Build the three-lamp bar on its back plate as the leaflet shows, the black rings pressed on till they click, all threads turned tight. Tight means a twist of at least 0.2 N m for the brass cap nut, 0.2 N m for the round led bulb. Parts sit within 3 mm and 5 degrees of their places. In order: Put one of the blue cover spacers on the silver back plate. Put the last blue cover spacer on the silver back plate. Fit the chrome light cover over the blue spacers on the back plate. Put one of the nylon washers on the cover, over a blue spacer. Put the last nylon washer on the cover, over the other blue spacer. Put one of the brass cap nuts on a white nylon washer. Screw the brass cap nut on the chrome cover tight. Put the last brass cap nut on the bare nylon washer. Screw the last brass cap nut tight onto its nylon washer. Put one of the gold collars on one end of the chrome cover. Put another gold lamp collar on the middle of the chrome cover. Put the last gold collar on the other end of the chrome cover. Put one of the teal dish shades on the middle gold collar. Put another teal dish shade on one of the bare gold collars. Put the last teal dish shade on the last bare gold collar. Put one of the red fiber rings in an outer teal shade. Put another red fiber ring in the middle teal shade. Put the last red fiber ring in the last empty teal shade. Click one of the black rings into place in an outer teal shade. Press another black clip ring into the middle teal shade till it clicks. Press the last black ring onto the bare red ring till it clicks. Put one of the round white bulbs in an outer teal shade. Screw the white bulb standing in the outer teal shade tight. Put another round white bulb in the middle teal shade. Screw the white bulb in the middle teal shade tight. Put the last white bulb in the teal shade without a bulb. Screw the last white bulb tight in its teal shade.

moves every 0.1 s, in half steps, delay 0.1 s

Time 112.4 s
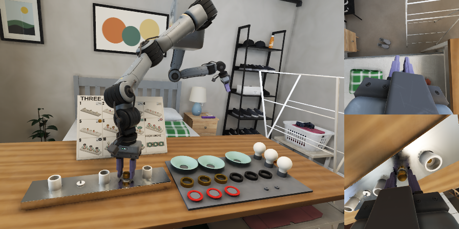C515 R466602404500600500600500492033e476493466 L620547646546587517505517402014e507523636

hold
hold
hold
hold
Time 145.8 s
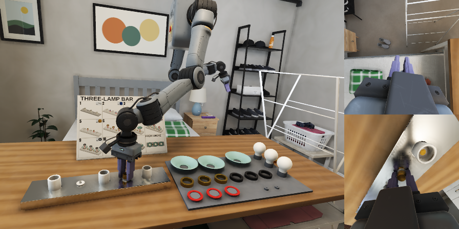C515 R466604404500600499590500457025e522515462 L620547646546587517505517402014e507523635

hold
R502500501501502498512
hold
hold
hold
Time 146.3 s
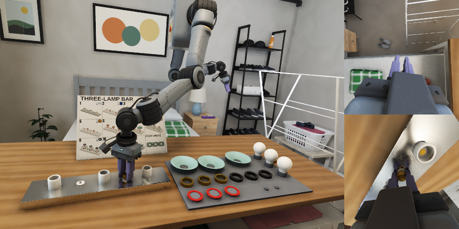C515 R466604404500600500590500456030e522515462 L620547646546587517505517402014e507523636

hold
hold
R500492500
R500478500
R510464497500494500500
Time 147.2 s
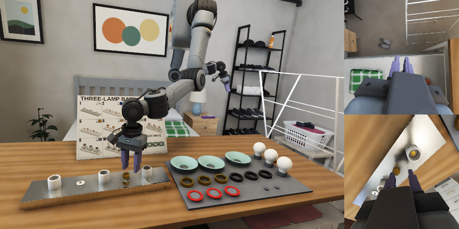C515 R472594403499600500595501470037e525518468 L620547646546587517505517402014e507523636

R611490488501422498500
R609492489500422500500
R607496495498422499500
R604498498500422497500
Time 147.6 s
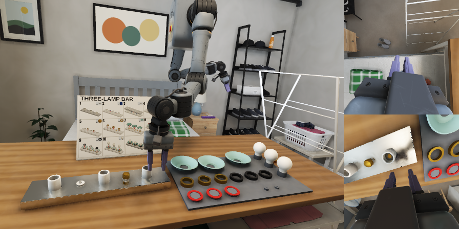C515 R493591400499600500598500519037e530522479 L620547646546587517505517402014e507523636

R605496501501422498500
R601494503500422500500
R600496507500424500500
R598498511501424498500
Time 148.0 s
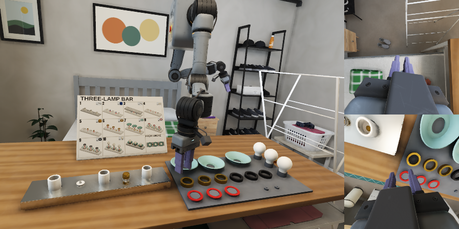C515 R519590400499600500564500576037e533524487 L620547646546587517505517402014e507523636

R597496512501424498500
R596494517498424499500
R595496521498424499500
R594496523501424498500
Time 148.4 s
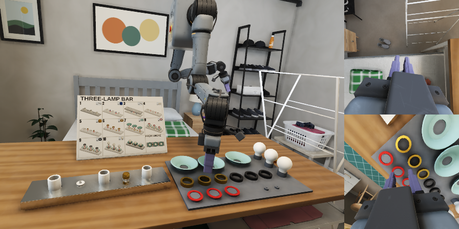C515 R538589403499600500519500598037e534524492 L620547646546587517505517402014e507523636

R592496526501424498500
R591494528501422498500
R591496535501422498500
R589496536500424500500
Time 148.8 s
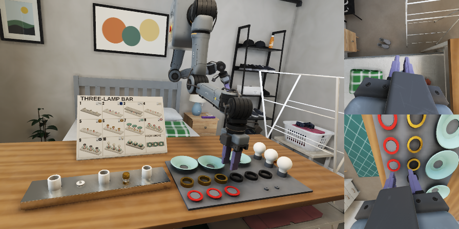C515 R559588408500600500460500592037e534525495 L620547646546587517505517402014e507523636

R587496540500424500500
R586494541501424498500
R585494546501424498500
R585496550501424498500
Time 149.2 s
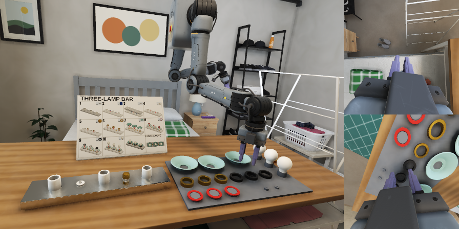C515 R581587418499600500412499547037e535525495 L620547646546587517505517402014e507523636

R582496553501424498500
R581496555501424498500
R580496560500424500500
R578494563500424500500
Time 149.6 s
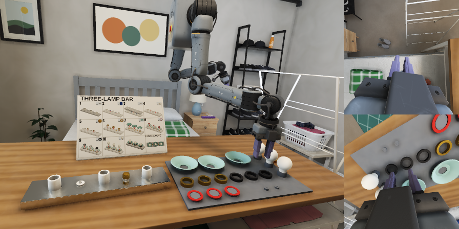C515 R597586428500600500400500497037e537525495 L620547646546587517505517402014e507523636

R576496566501424498500e529496491
R576498569501424498500
R575498570501424498500
R573504577502424501500
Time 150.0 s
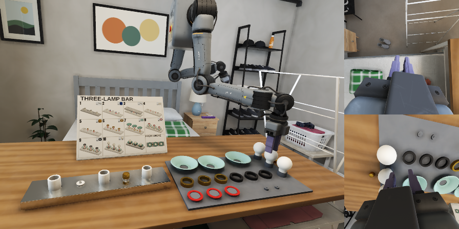C515 R616585444500600499423500436037e542524493 L620547646546587517505517402014e507522636

R573512581500424500500
R566520576501430498500
R558530571503438500500
R549548559501448498500
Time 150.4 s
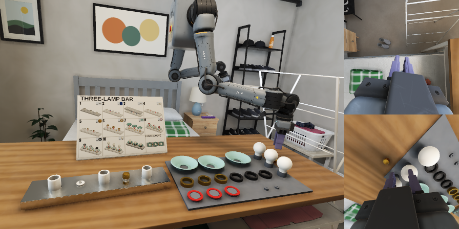C515 R632587461500600499470499405037e550522489 L620547646546587517505517402014e507522636

R535566544501462498500
R517568524500478500500
R506550509
R502530501501500498500
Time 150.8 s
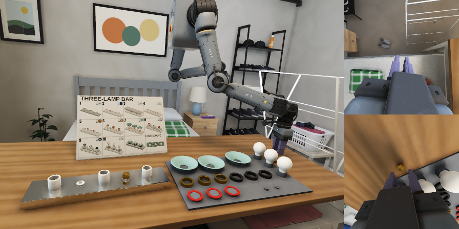C515 R639600471499600500500500400036e557519482 L620547646546587517505517402014e507522636

hold
hold
hold
hold
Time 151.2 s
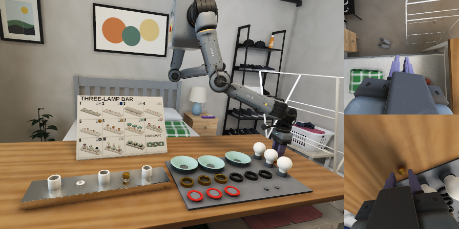C515 R640604471500600500500500400036e558519481 L620547646546587517505517402014e507522636

hold
R500508500
R500518500
R500526500
R501528498
